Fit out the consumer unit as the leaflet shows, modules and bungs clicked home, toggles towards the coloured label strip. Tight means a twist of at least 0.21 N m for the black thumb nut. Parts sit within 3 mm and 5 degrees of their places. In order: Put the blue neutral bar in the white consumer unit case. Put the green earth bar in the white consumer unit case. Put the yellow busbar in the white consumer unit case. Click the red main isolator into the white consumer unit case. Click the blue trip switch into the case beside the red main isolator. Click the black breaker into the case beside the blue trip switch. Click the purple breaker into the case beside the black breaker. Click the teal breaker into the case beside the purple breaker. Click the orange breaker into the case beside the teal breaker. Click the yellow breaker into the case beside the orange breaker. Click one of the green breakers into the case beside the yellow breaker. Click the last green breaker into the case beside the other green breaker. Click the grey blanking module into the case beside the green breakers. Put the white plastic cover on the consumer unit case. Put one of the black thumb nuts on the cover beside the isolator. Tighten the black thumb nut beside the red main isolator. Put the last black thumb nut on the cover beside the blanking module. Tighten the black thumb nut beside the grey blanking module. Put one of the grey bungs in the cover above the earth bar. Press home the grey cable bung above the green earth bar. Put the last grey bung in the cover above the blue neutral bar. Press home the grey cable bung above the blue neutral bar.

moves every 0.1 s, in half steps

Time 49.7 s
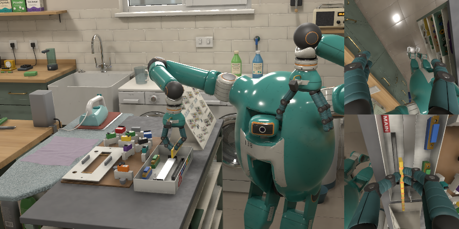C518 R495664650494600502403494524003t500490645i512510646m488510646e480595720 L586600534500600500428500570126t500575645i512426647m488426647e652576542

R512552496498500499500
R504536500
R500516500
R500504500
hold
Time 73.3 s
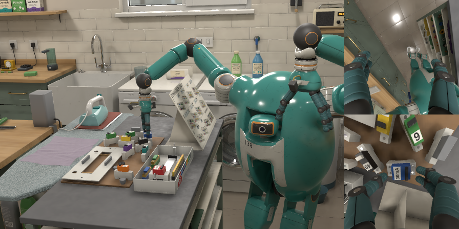C518 R464669727500600500485500599062t500460645i512539646m488539647e523580761 L586600534499600500429500570126t500575645i512426647m488426647e653575542

R498528499t500511500i500488500m500488500
R500522500t500511500i500488500m500488500
R500512500t500508500i500494500m500494500
Rt500506499i500496499m500496499
Rt500514496i500490497m500490497
Rt500522492i500483495m500483495
Rt500523492i500483495m500483495
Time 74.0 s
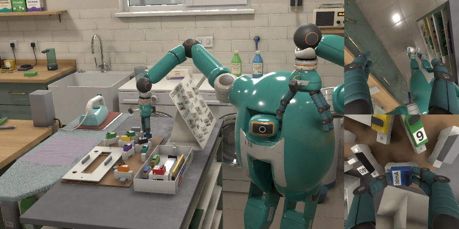C518 R464674727500600500485500599039t500471645i512527646m488527646e521581761 L586600534499600500428500570126t500575645i512426647m488426647e653575542

R500498500t500524492i500481495m500482495
R500486500500496500500t500523492
R500466500500490500500m500481495
R500438500500468500500e523500512
R499418495500444500500e526504516
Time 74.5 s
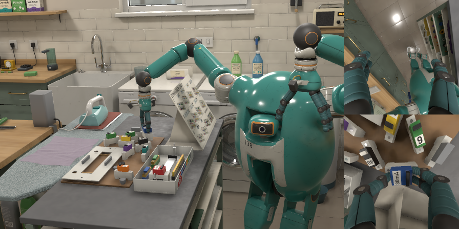C518 R464665727500600500469500595038t500472645i512527646m488527646e524580762 L586600534499600500429500570126t500575645i512426647m488426647e653575542

R496414479499430502500
R492426463500424500500
R490450444500420500500
R485472432500420500500
R487488429502420501500
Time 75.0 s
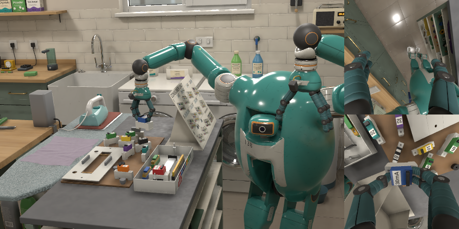C518 R461651716500600500418500557038t500472645i512527646m488527646e520582761 L586600534499600500428500570126t500575645i512426647m488426647e653575542

R491496431500420500500
R495498431500422500500
R499498433499422502500
R505500435499420502500
R510500438500420500500
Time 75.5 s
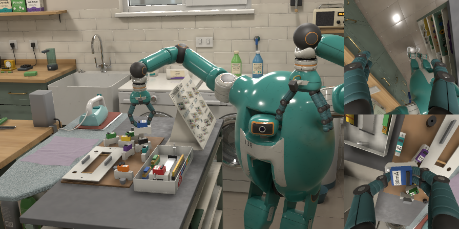C518 R461650696500600500402500479038t500472645i512527646m488527646e508585755 L586600534499600500429500570126t500575645i512426647m488426647e653575542

R514498438500422500500
R518498440500422500500
R519500442500422500500
R522500441500422500500
R522498441497420501500
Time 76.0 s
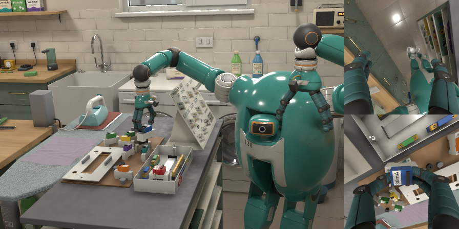C518 R466650679500600500442500418038t500472645i512527646m488527646e499588748 L586600534499600500428500570126t500575645i512426647m488426647e653575542

R522498441498420499500
R522500441500422500500
R522500441499422502500
R523498439499420502500e469506455
R524498437500420500500e466506451
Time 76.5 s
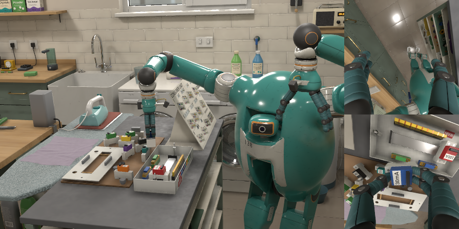C518 R472650663500600500513500401038t500472645i512527646m488527646e490591737 L586600534499600500429500570126t500575645i512426647m488426647e653575542

R525498436500422500500e467506447
R526502434500422500500
R526504431499422502500
R527514430500422500500
R526532431498422499500
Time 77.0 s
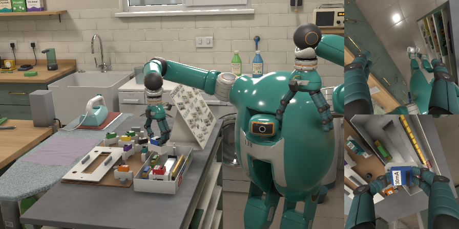C518 R478651646500600500571500430038t500472645i512527646m488527646e481594721 L586600534499600500429500570126t500575645i512426647m488426647e653575542

R521548438498424499500
R517560457500436500500e483524455
R510562476499450502500
R505548489497470501500
R502532497
